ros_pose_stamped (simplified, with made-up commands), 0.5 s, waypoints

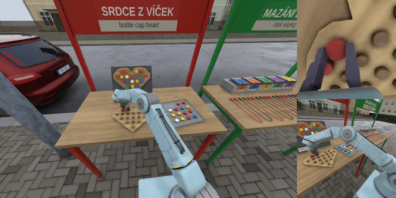R 686 289 43, 23 -25 -94, -71 -70 1, 30. Base. Camera 26 176 658, 78 -8 -62, -10 -100 0
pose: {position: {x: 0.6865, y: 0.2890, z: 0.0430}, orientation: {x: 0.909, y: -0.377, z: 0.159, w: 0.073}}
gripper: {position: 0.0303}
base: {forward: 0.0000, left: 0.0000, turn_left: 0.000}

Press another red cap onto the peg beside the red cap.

pose: {position: {x: 0.6866, y: 0.2893, z: 0.0162}, orientation: {x: 0.909, y: -0.378, z: 0.160, w: 0.072}}
gripper: {position: 0.0014}
